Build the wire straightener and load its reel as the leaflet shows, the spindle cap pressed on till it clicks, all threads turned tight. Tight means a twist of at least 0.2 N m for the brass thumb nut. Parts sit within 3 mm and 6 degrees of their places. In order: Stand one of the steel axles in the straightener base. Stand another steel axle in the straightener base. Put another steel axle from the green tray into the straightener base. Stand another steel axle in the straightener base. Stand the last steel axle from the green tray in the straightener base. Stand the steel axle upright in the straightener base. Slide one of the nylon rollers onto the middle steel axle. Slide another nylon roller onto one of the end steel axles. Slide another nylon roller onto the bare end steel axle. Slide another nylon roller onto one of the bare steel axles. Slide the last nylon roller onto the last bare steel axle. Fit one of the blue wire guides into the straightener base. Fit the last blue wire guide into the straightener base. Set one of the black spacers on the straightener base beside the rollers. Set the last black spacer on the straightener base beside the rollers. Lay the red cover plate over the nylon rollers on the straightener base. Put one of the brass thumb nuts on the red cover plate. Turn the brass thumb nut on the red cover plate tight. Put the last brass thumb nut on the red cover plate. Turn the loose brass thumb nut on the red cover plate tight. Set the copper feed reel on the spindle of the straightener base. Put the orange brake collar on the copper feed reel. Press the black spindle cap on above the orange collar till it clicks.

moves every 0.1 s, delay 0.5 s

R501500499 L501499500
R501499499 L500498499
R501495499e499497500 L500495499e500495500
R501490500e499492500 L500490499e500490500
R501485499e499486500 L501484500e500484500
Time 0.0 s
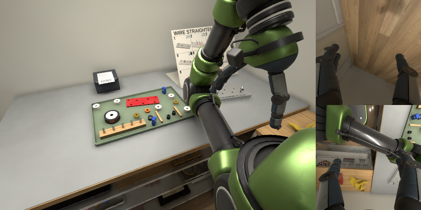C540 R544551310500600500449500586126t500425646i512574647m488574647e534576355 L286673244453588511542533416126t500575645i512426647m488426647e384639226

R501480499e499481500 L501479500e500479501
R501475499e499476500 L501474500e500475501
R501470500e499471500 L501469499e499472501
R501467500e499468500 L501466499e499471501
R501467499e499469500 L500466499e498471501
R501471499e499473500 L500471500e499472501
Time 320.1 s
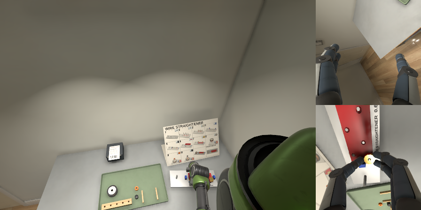C540 R551745354500600500501500400021t500481645i512519647m488519647e537663256 L390684268452567557543574449126t500575645i512426647m488426647e462658183

R499499499500430501500
R500499499500429501500t500499500
R500499498499429501500
R500499498499429500500
R500499498498429500500
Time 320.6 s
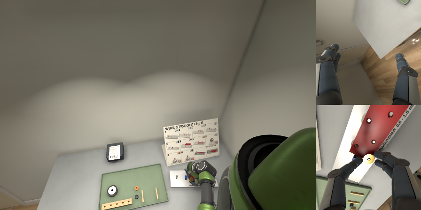C540 R551745354501600499566499425027t500478645i512521647m488522647e538663261 L390684268452567557543574449126t500575645i512426647m488426647e463658183

R501499498498429500500
R502499497498429500500
R502500497498432499500t500504500i500495500m500495500
R501500497498445499500t500505500i500494500m500494500
R501500498498462499500t500505500i500494500m500494500
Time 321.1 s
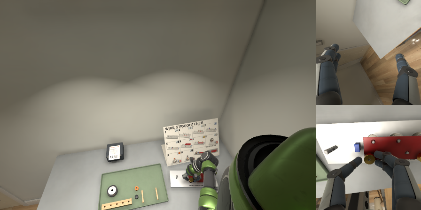C540 R551745354501600501599499516028t500477646i512522647m488522647e542662276 L390684268452567557543574449126t500575645i512426647m488426647e462658183

R500500498499483499500t500505500i500494500m500494500
R500500499499500500500t500502499i500497499m500498499
R500500499500517500500t500505498i500495498m500495498
R500500499500531500500t500507497i500493497m500493497
R499499499500544500500i500494497
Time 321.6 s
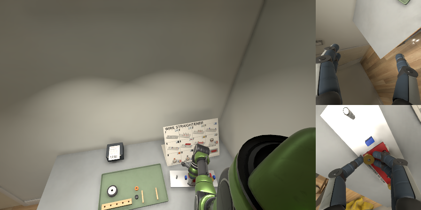C540 R551745353500600500542500591020t500481646i512517647m488518647e543659289 L390684268452567557543574449126t500575645i512426647m488426647e463658182

R499499499500552500500t500508498
R499499499501557500500t500508497
R499499499501559500500i500494498
R499499499501560500500t500509497i500493498m500493498
R499499500501560500500t500509497i500492498m500491497
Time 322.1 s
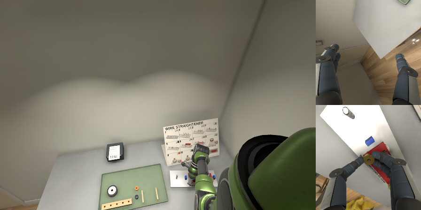C540 R551745353501600500562500578017t500482645i512516647m488516647e544659288 L390684268452567557543574449126t500575645i512426647m488426647e463658182

R500499500501559500500i500491497
R500499500501558500500
R500499500501554500500
R500498500502547500500t500507498i500494498m500493498
R499497499502530500500t500502499i500498499m500498499
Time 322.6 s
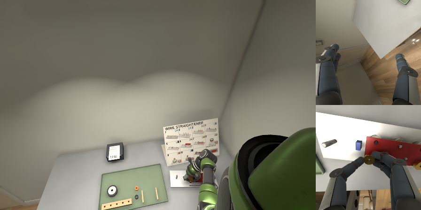C540 R551745354501600499600499506016t500483645i512516647m488517647e543662277 L390684268452567557543574449126t500575645i512426647m488426647e462658183

R499497499501514500500t500499500i500501500m500501500
R499497499501499500500t500498500i500502500m500502500
R499497499500490500500t500497500i500503500m500503500
R500498499500483500500t500496500i500503500m500503500
R500499499500478500500t500498500
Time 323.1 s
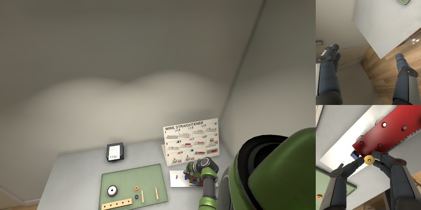C540 R551745354500600499579499438017t500483645i512516647m488517647e539663265 L390684268452567557543574449126t500575645i512426647m488426647e462658183

R500500499500476500500t500499500
R500501499500475500500t500503500i500494499m500494499
R501501499500476500500t500504500
R501501499500478500500i500494500m500497500
R500500499500485500500t500504501i500500499m500501500
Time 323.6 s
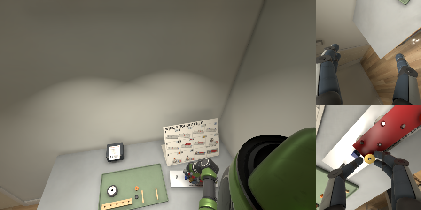C540 R551744354500600500584500446025t500479645i512521647m488521647e539663266 L390684268452567557543574449126t500575645i512426647m488426647e463658183

Rt500503499i500497499m500497499
Rt500507497i500494498m500493498
R500500499t500510496i500490497m500490497
Rt500509496
Rt500509496i500490497
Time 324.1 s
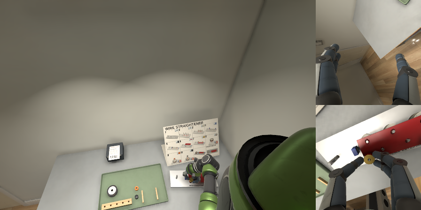C540 R551745354500600500598500479020t500481646i512518647m488519647e541662272 L390684268452567557543574449126t500575645i512426647m488426647e462658183

R500499499500509500500t500515494i500486495m500487495
R500499500500524500500t500519492i500483494m500484494
R500499500500542500500t500520491i500483493
R501499500501556500500
R501499499501563500500i500484494m500483494
R501499499501565500500
R501499499501562500500
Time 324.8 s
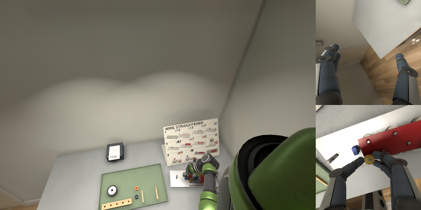C540 R551745354501600500598499479018t500482645i512517647m488517646e541662272 L390684268452567557543574449126t500575645i512426647m488426647e462658183

R500499499502558499500
R500499500502549499500
R499498500503533499500i500487495m500482493
hold
hold
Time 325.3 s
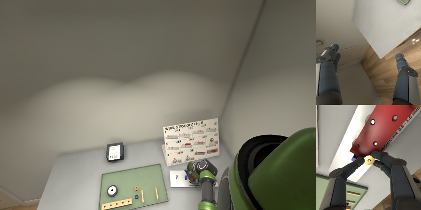C540 R552745354501600498558498418016t500483644i512515646m488517647e538663262 L390684268452567557543574449126t500575645i512426647m488426647e463658183

hold
R499499500500500500500
hold
hold
Rt500516493i500488495m500483493
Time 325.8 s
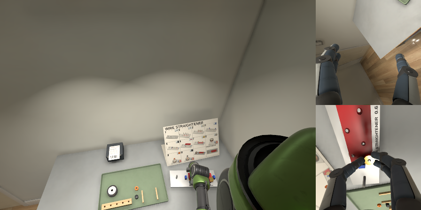C540 R552745354501600500499500400015t500484644i512514646m488518647e537663256 L390684268452567557543574449126t500575645i512426647m488426647e462658183

Rt500507497i500495498m500492497
Rt500499500i500501500m500501500
Rt500498500i500502500m500501500
Rt500497500i500503500m500502500
Rt500497500m500502500
Rt500498500m500502500
Rt500501500
Rt500501500
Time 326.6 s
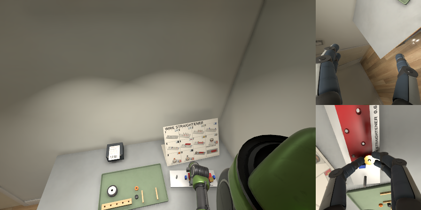C540 R552745354500600500498500400020t500482644i512517647m488520647e537663256 L390684268452567557543574449126t500575645i512426647m488426647e462658183

R501499499
R500497499500498500500i500500499
R500497499500491500500
R500498499499481500500
R500499499499468500500
R499500499500457500500t500499501i500502501
R499500500500450501500t500498501i500503501
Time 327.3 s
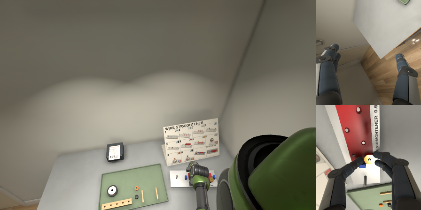C540 R552745354501600500499500400023t500480644i512519646m488522647e537663256 L390684268452567557543574449126t500575645i512426647m488426647e462658183

R499500500500446501500t500497501i500500501m500497500
R499500500501453501500i500496500m500494499
R500501499501463501500t500499500i500495500
R500501498500477500500i500495500m500494500
Rt500502500i500499500m500499500
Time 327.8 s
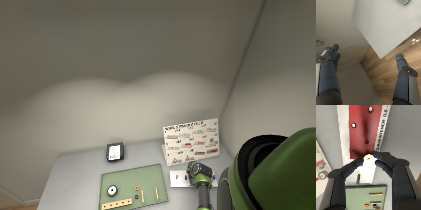C540 R552744354501600499529499404024t500480645i512519646m488522647e537663258 L390684268452567557543574449126t500575645i512426647m488426647e463658183

R500500499500496500500t500506499i500497499m500497499
R500500500t500509497i500494497m500494497
Rm500495498
Rt500505498i500495498
R500499500500505500500t500507498i500493498m500493498
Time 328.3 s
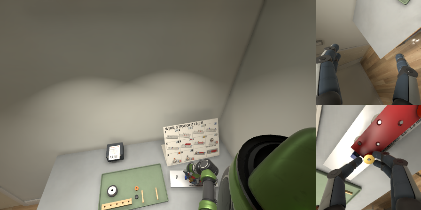C540 R551745354500600500579500438023t500477645i512518647m488518647e539663265 L390684268452567557543574449126t500575645i512426647m488426647e462658183

R500499500500519500500t500512495i500489496m500489496
R500499500500535500500t500516494i500486495m500486495
R500499500500549500500t500516493m500486494
R501499500501556500500t500517493i500486494m500485494
R500499499501556500500i500486495
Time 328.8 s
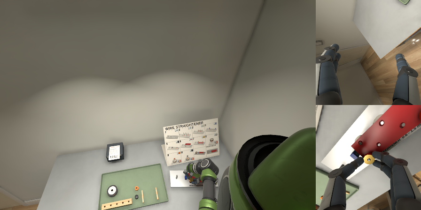C540 R551745354500600500581500441019t500481644i512517646m488517646e539663265 L390684268452567557543574449126t500575645i512426647m488426647e463658183

R500498500502551500500
R499498500502535500500i500488495m500484494
R499498500502519499500
hold
hold
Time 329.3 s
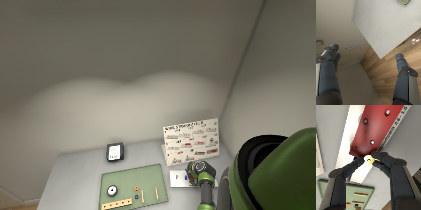C540 R552745354500600499537498407015t500483644i512514645m488516646e537663258 L390684268452567557543574449126t500575645i512426647m488426647e462658183

hold
hold
Rt500508497i500494498m500491497
Rt500499500i500499500m500499500
Rt500498500i500501500m500501500
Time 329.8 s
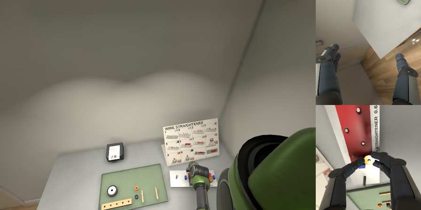C540 R551745354501600500500500400015t500483644i512514646m488516646e536663256 L390684268452567557543574449126t500575645i512426647m488426647e462658183

Rt500497500i500503500m500502500
hold
hold
Rt500501500i500500499
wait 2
R499498499500499500500
